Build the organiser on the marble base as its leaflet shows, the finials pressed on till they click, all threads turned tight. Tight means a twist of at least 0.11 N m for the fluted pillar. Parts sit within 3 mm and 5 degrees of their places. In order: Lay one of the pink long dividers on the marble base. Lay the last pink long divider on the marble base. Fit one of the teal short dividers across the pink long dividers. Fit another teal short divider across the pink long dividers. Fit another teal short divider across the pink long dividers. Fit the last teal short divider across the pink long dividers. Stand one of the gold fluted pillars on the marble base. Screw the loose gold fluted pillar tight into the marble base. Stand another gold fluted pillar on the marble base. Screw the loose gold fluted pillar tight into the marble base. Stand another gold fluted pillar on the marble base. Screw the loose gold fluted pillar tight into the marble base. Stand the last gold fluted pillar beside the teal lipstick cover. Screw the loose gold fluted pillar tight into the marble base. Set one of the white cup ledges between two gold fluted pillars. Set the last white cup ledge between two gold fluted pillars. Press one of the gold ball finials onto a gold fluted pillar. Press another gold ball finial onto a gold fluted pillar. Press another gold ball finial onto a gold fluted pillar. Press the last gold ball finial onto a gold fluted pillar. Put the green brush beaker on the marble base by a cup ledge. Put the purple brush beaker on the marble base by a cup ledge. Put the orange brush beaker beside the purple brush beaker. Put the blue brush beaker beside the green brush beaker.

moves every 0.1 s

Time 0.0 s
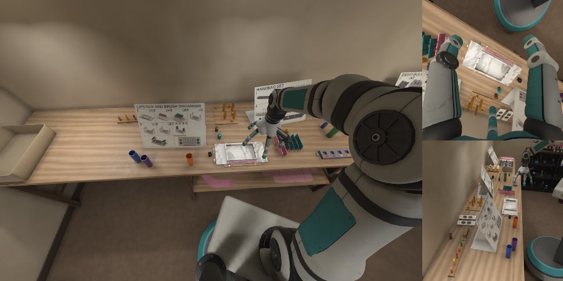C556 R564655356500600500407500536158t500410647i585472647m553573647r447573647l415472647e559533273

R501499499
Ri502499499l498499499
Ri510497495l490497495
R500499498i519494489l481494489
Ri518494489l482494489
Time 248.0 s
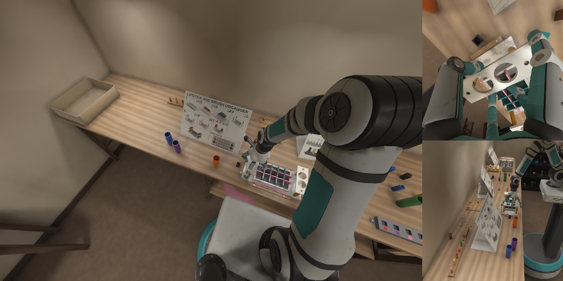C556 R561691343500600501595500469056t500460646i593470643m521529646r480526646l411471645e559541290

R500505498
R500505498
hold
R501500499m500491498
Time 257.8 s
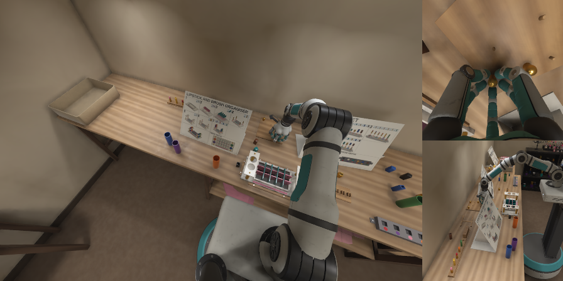C556 R611712399500600500595500469023t500480646i519494647m511516647r488516646l481494646e584586323

Rt500504500i495501500m497496500r503496500l504502500
Rt500504500i495502500m498496500r502496500l504501500
Rt500504500i495502500m497496500r503496500l505501500
Rt500504501i500500499m500499500r500500499l501500500
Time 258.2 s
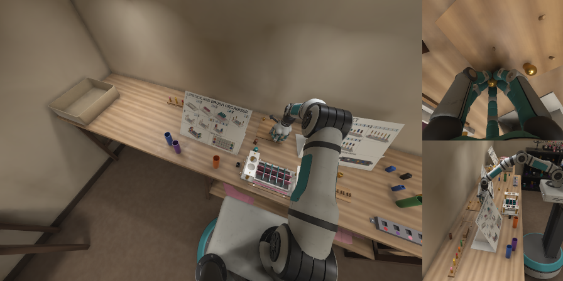C556 R611712399500600500595500469016t500484647i515495648m509513647r490513647l484495647e584586323

Rt500502499i495502497m497496497r503496497l505502497
Rt500505496i490503494m494492494r506492494l509503494
R501499499i489504494m494491494r506491495l510503494
R501497499m495492495l508503495
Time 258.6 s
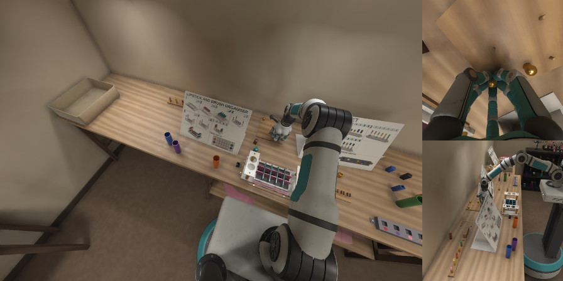C556 R611712399500600500595500469013t500485646i514495647m508512646r491512646l486495646e584586323

R501488499i491503495r505493496
R500476498
R500464495l508504496
R501457488
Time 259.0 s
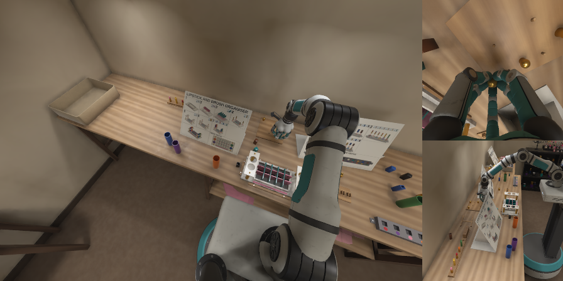C556 R611703398500600500595500469013t500485646i514495646m508512646r491512646l486495646e584580320

R502453474
R502455459
R502464446
R503475438
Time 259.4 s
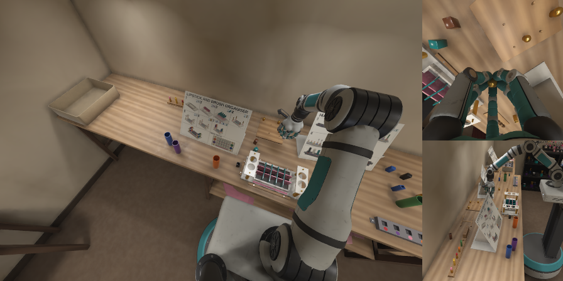C556 R612685382500600501595500469013t500485646i514495646m509512646r492512646l486495646e582560307

R503484433
R503489431
R503491431
R503491431
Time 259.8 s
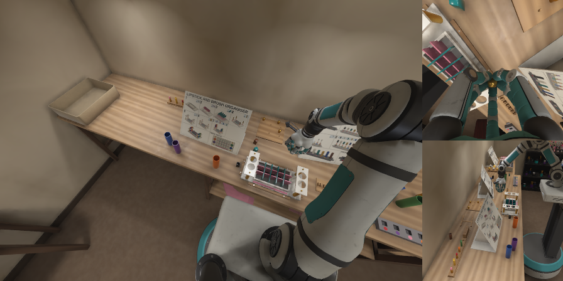C556 R613680357500600501595500469013t500485646i514495646m508512646r491512646l486495646e580544289

R503492431
R503492431
R503493432
R503495434
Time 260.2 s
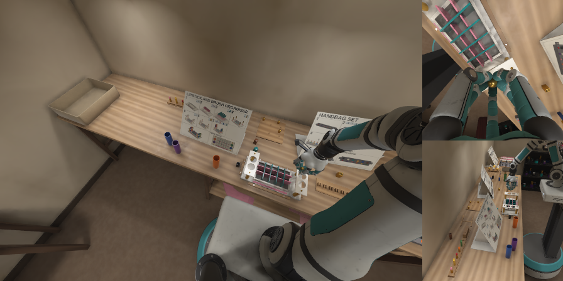C556 R614676325500600501595500469013t500485646i514495646m508512646r492512646l486495646e576535272

R502503445
R502511459
R502516478
R501516492
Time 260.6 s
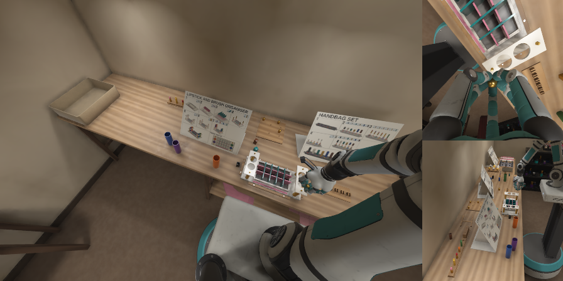C556 R615680307500600501595500469013t500485646i514495646m508512646r492512646l486495646e576533266

R500510498
hold
hold
hold
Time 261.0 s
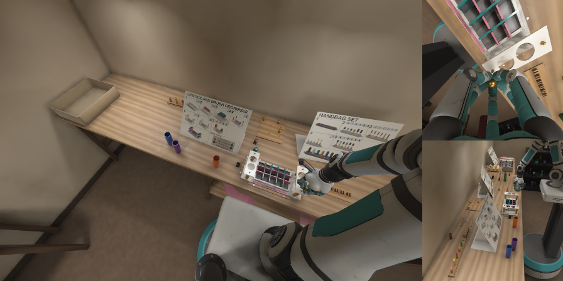C556 R615683306500600500595500469013t500485646i514495646m508512646r492512646l486495646e578534267

hold
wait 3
Rt500505497i491504495m495494496r504493496
R500503499
R501512498
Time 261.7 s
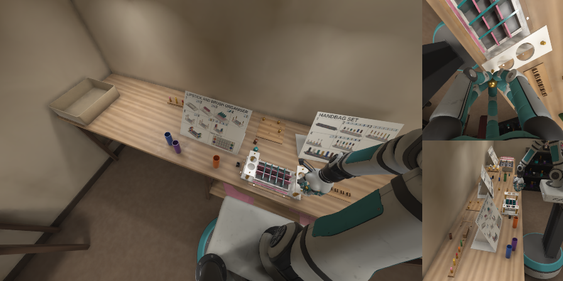C556 R615683307500600500595500469013t500485645i514495646m508512646r491512646l486495646e578534268

R501516498
R501513499
R500509499
R499507499
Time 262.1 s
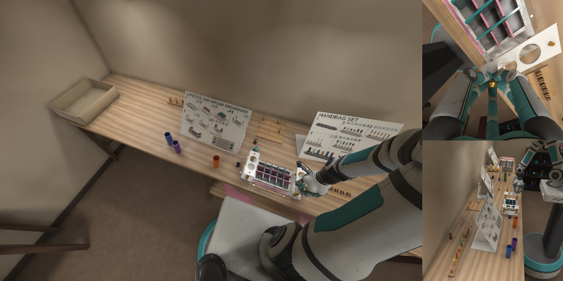C556 R615689306500600500595500469013t500485645i514495646m508512646r491512646l486495646e582537272

R499505499
R500502499
hold
hold
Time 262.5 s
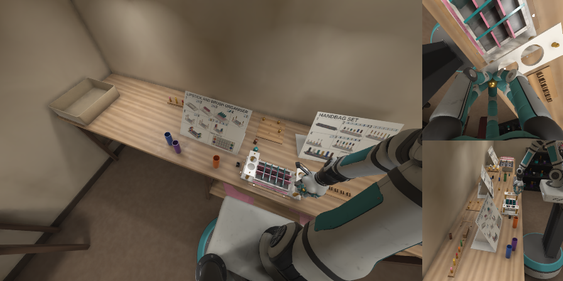C556 R615691306500600500595500469013t500485645i514495646m508512646r491512646l486495646e583537273

R500502499
R500504499t500512494i482506489m489485490r510485490l517507489
R500505499t500520487i471510477m482476478r517476479l528511478
R500507499t500525482i465512469m479471470r521471470l534513469
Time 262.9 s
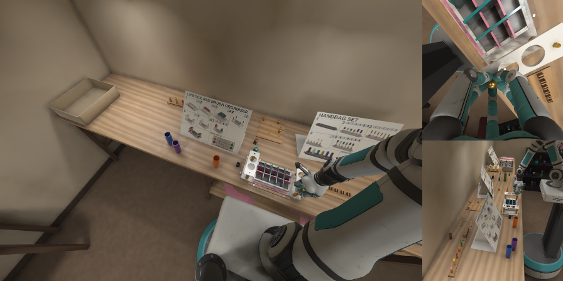C556 R615692306500600500595500469010t500486645i512496646m507511645r492511645l487496645e584538274

R500508499
R500509499r520472472l533512471
R500510499r521472471l533511471
R500512499
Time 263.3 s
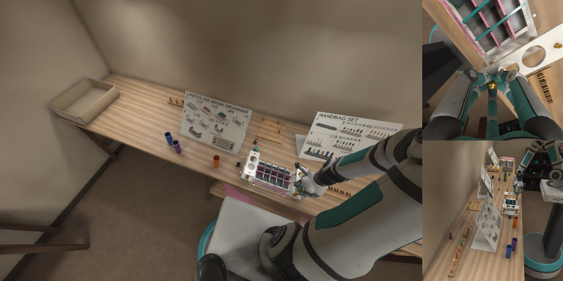C556 R616693307500600500595500469008t500487644i512497645m507510644r492510644l488496644e585538275

hold
hold
R500508499
R500504499
R500500499
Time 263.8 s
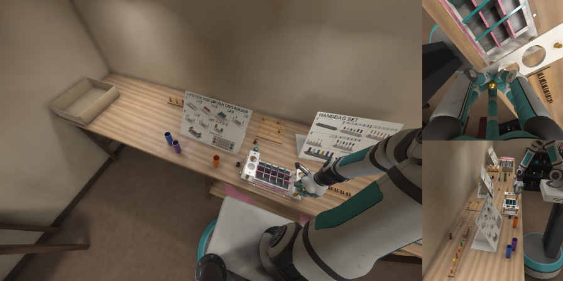C556 R616692307500600500595500469009t500487644i512497645m507510644r493510644l488496644e585538274

R500497499
R500497499
hold
R500497499
hold
Rt500518488i472509479m484477480r516477480l526509480
R500498499t500507496i490503494m494491494r506492494l510503494
R500499499t500499500i500501500m499500500r501500500l501500500
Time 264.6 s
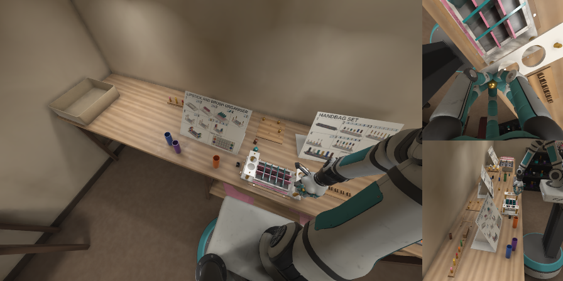C556 R615692306500600500595500469010t500486645i512496645m507510645r492510645l487495645e584538274

Ri500500499m500500499r500501500l500500499
R500500499t500500499i500501499m500500499l500500499
Rt500500499i500501499m500500499r500500499l500500499
R500498499t500498499i502500499m501502499r499501499l498500499
R500490499t500493500i507498500m504506500r496505500l494499500
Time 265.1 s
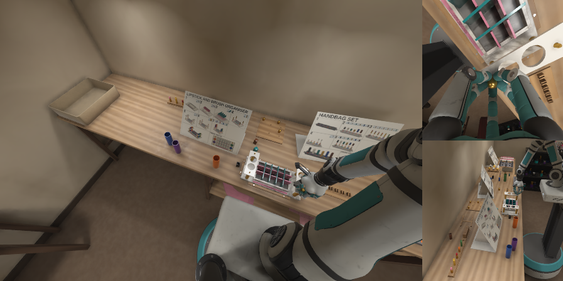C556 R615692306500600500595500469015t500483645i515496646m509512645r491513645l485494645e584538274

R500482499t500491501i509497500m506508501r495507501l492498501
R500479499t500494502i507497501m504506502r495506502l493498502
R500482499t500498501i503498501m502503501r497503501l497499501
R500489499r499501501l499500501
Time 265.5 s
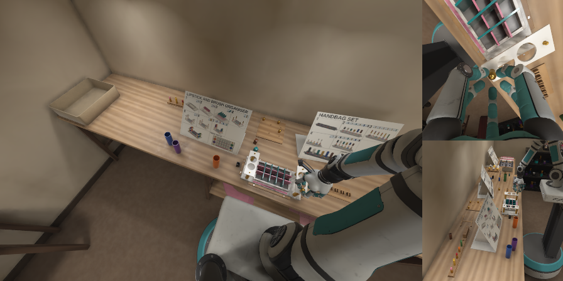C556 R616684306500600500595500469032t500475646i523493646m514519646r486519646l477492646e579534268

hold
hold
hold
R501496509
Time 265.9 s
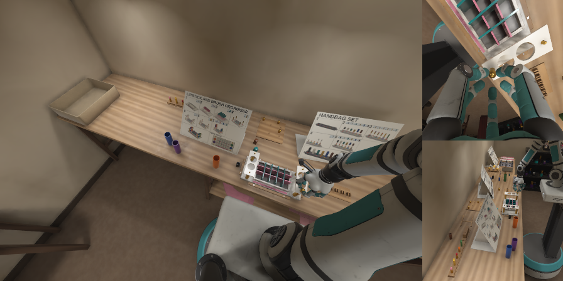C556 R615683306500600500595500469032t500476646i523492646m514519646r486519647l477492646e578534268

R501493521
R502493537
R503496550
R504498559
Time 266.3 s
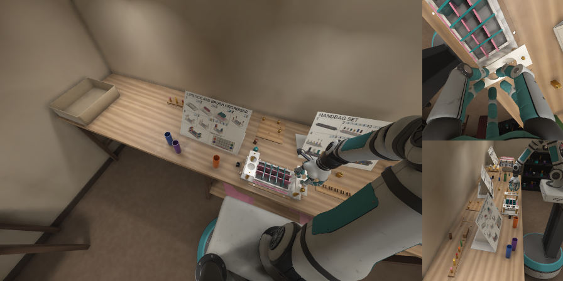C556 R616681322500600500595500469032t500476646i523492646m514519646r486519647l477493646e579536274

R504499563
R504499564
R504500564
R504500564
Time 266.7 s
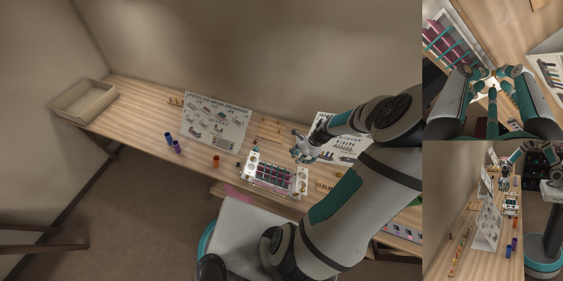C556 R618681349500600499595500469032t500476646i523492646m514519646r486519647l477493646e582545289

R504499564
R504499563
R504499563
R504499564
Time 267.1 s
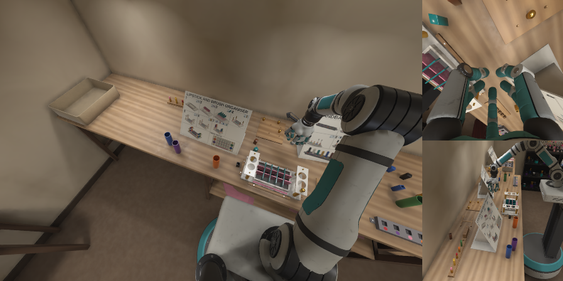C556 R619681374500600499595500469032t500476646i523492646m514519646r486519647l477493646e584557304

R504499563
R503501557
R503503552
R503510544
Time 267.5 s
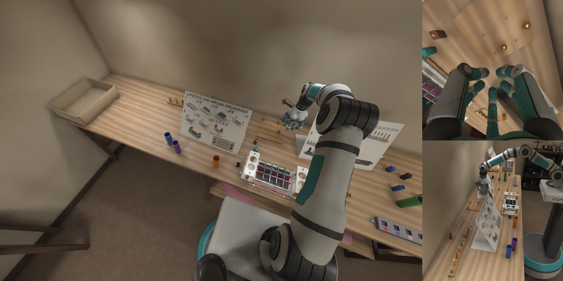C556 R620682403500600499595500469032t500476646i523492646m514519646r486519647l477493646e586576317

R503518536
R502521523
R501520510
R501512502
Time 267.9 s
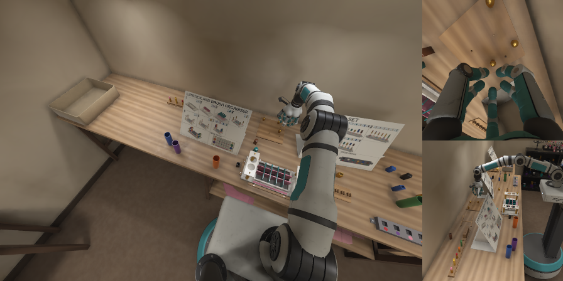C556 R621690414500600499595500469032t500476646i523492646m514519646r486519647l477493646e587593324

R501505499
hold
hold
hold
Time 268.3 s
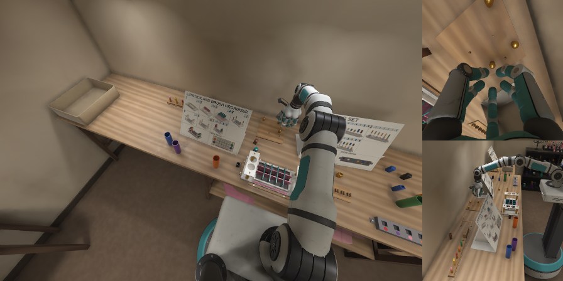C556 R621692414500600500595500469032t500476646i523492646m514519646r486519647l477493646e587594324

R500513499
R500528498
R500537498
R501535499
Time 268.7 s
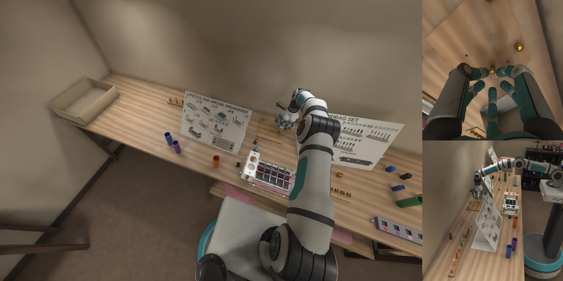C556 R621702414500600500595500469032t500476646i523492646m514519646r486519647l477493646e587601326

R501529498
R500521498
R500510499
hold
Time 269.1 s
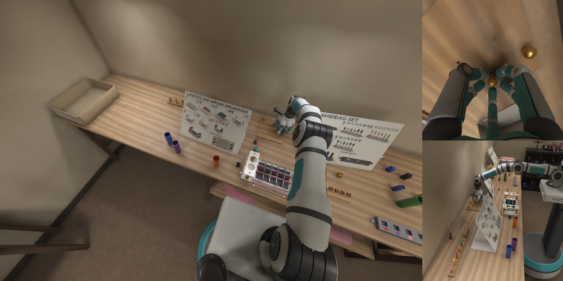C556 R621712414500600500595500469032t500476646i523492646m514519646r486519647l477493646e588608326

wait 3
Ri499501500r501499500l501500500
Rt500504500i496502500m498497500r503496500l504501500
hold
Rt500504501i496501500m498497501r503496500l505502500
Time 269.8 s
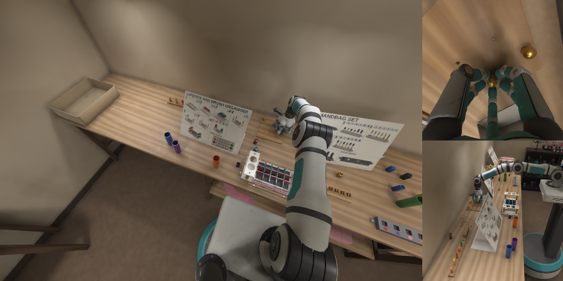C556 R621712414500600500595500469026t500479646i520494646m512518646r488517647l480493647e588608327

Rt500504501i496501500m498497501r503496500l505502500
Rt500504500i496501500m498496500r503496500l505502500
Rt500505500i496501500m497495500r503495500l505502500
Rt500505500i495501500m497495500r504495500l505502500
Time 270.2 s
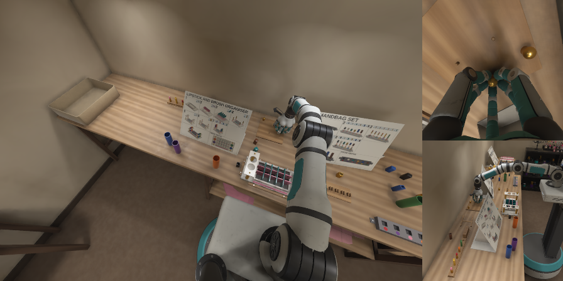C556 R621712414500600500595500469017t500483647i516495647m510514647r491513647l485495647e588608327

Rt500505500i499500500m497495500r501499499l501500500
Rt500503498i497501498m498497497r503496497l504501497
Rt500505496i492503495m495493494r506492494l509503494
Rt500507495i490504494m494492493r507490493l511503493
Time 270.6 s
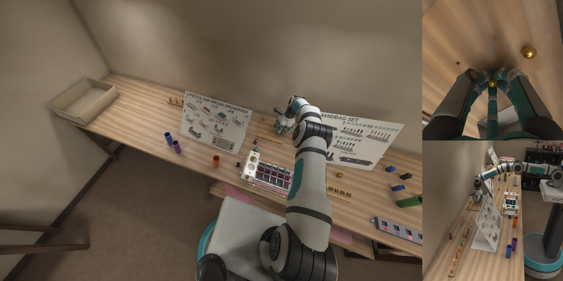C556 R621712414500600500595500469014t500485647i515495646m509512647r492512647l486496646e588608327

R500497499i491503495m494492495r506491494l510503495
R500488498t500506497
R500476498l509503496
R498464495
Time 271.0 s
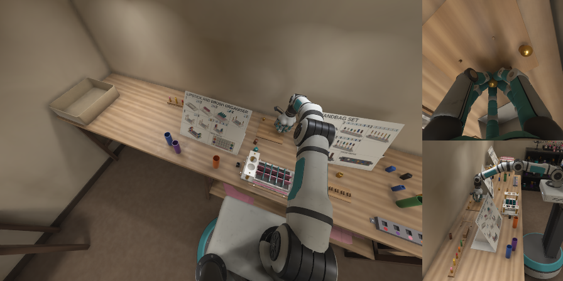C556 R621707414500600500595500469013t500485646i515495646m509512646r492511646l486496646e588604326

R494457490
R487456482
R480460474
R474467466
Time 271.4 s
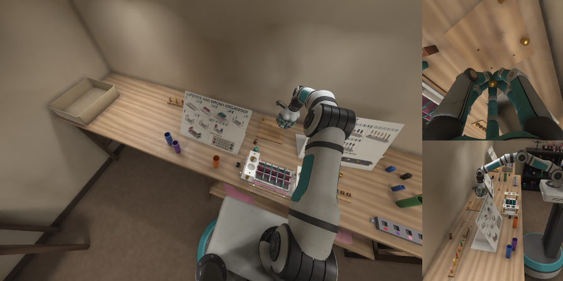C556 R617692409500600500595500469013t500485646i515495646m509512646r492511646l486496647e584582320

R469475459
R465482454
R461488450
R459491447
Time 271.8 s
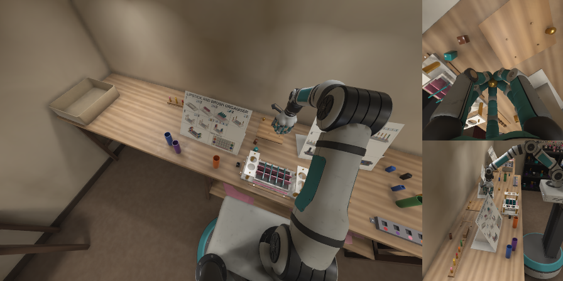C556 R601682388500600501595500469013t500485646i515495646m509512646r492511646l486496647e576559309

R458492446
R458492446
R458493446
R458493446
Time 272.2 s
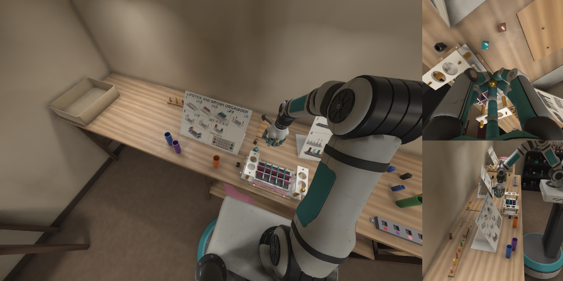C556 R582679365501600501595500469013t500485646i515495646m509512646r492511646l486496647e567544294

R459493446
R459493446r505491496l509503495
R459494446
R462498450
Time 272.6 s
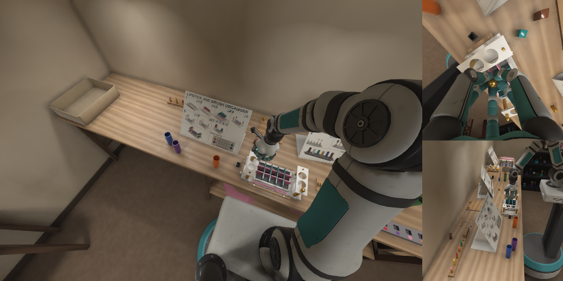C556 R564676342501600501595500469013t500485646i515495646m509512646r492511647l486496647e559535277

R469506460
R479513473
R490516487
R497514496
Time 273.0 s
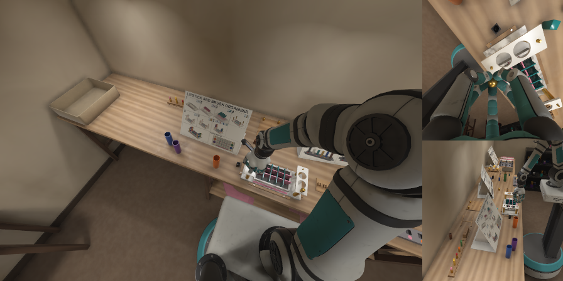C556 R555681330501600500595500469013t500485646i515495646m509512646r492511647l486496647e556533274

R500507499
hold
hold
R501499499
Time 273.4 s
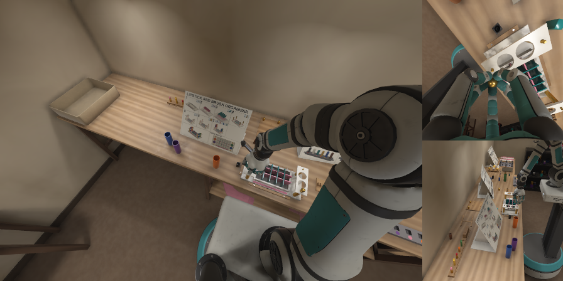C556 R554683330500600500595500469013t500485646i515495646m509512646r492511647l486496647e556534276

hold
hold
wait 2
R499508499i492503496m495493496r505491494
R498516499
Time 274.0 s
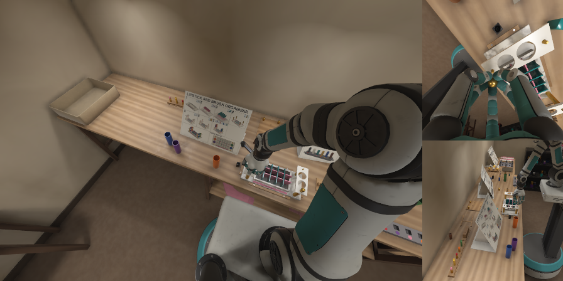C556 R554685330500600500595500469013t500485646i515495646m509512646r492511647l486496647e556534277

R499515499
R500509499
R501507499
R501506499
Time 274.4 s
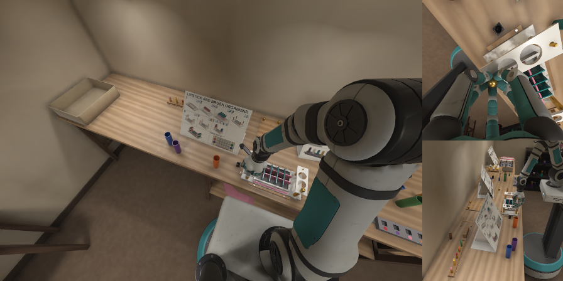C556 R554690330500600500595500469013t500485646i515495646m509512646r492511647l486496647e556537283

hold
R500501498
hold
hold
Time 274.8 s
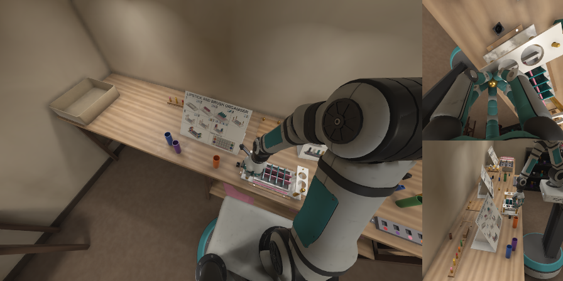C556 R554691330500600500595500469013t500485646i515495646m509512646r492511647l486496647e556537284

R500501499t500509495i489505494m493490493r507488492l513504492
R500504499t500518489i477508485m486480484r514478482l524508483
R501505499t500526481i467511472m479471471r521469469l535511470
R501506499t500526480i466511470m479471470r522469467l536512468
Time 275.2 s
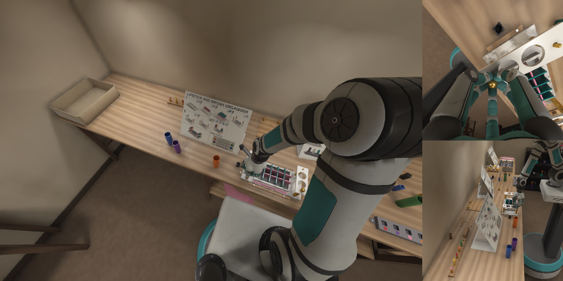C556 R554692330500600500595500469010t500487645i513496645m508511645r492510646l488496646e556538285

R500508499t500526481i467511472
R500509498t500525482i468511473m480471472l535511469
R500510498i467511472m479471471
R500512498r522470469
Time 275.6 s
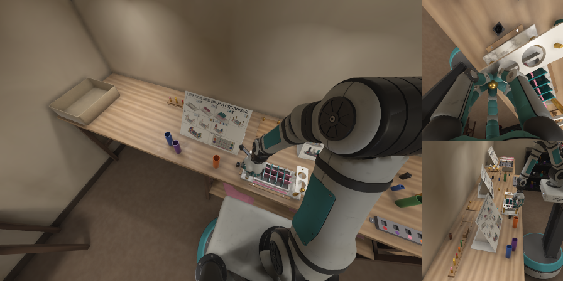C556 R554692331500600500595500469009t500488645i512496644m508510645r493510645l488497645e555538286

R500512498
hold
R500508498
R501504498
R500501498
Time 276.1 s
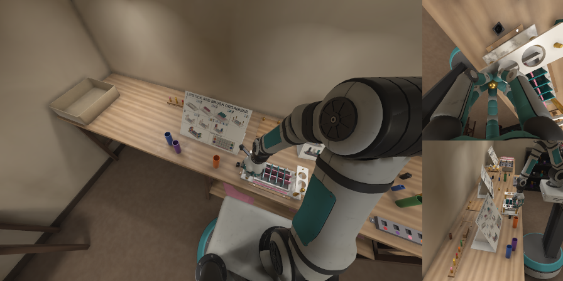C556 R554692330500600500595500469009t500487645i512496644m507510645r493510645l488497645e556538285

R500498498
R500497498
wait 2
R500498499500499500500t500513492i481506488m488483488r513483487l520506487
R500499499t500501500i499500500m500499500r500499500l501500500
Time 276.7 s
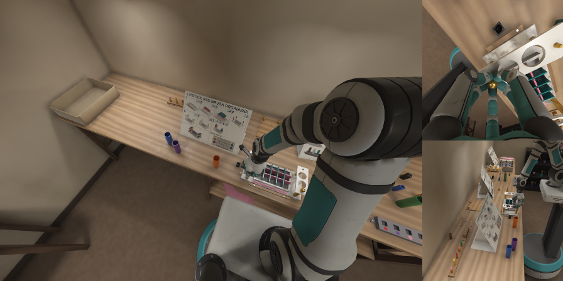C556 R554692330500600500595500470009t500487645i513496645m508511645r493510646l488497646e555538285

Rt500499500i501500500m500500499r500500499l500500499
Rm500500499r500500499l500500499
Rt500500499i500500499m500500499r500500499l500500499
R501498499t500499499i500500499
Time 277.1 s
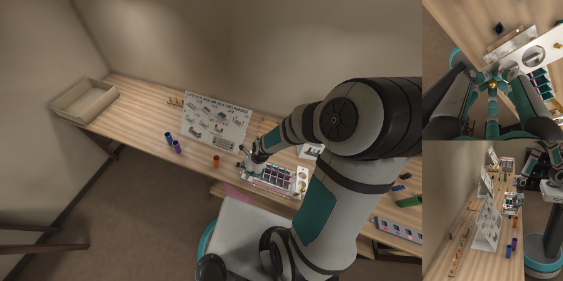C556 R554692330500600500595500470014t500485646i515495645m509513646r491512646l486496646e555538285

R501490499t500495499i504499499m502503499r498503499l496499499
R501482499t500491500i508497500m505506500r494508499l491497500
R500479499t500491501i509497501m506507501r494508500l491496500
R500482498t500496502i505498502m504504502r496505501l494498501
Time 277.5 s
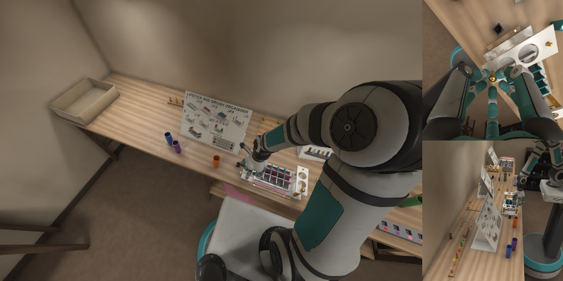C556 R554686330500600500595500470029t500477645i522493645m513518646r487518645l479493646e556535279

R501489499i501500501m501501501r499501501l498499501
R501496499
Ri499500500
Rl501500500
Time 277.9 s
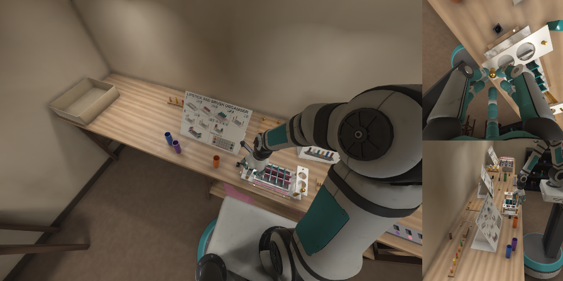C556 R554683330500600500595500470032t500476647i523493646m514519647r486519646l476493647e556534276

R500498501
R497495510500499500500
R495492520500498500500
R494491523500498500500
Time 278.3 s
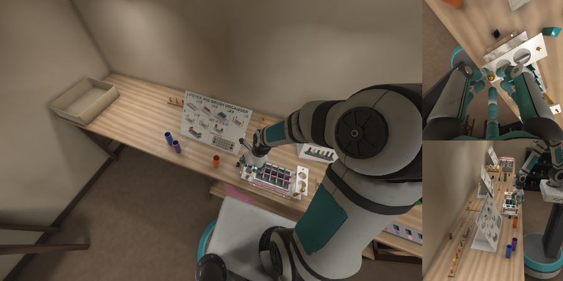C556 R553682335500600500596500471032t500476647i523492646m514519647r486519646l477493646e555535278

R496492519500498500500
R498495510
hold
R500499499
hold
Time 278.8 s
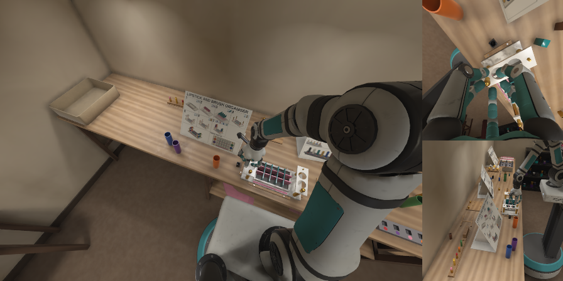C556 R551680340500600500596499473031t500476647i523492646m514519647r486519646l477493646e555535279

B501500500
B507496500
B519489500
B531481500
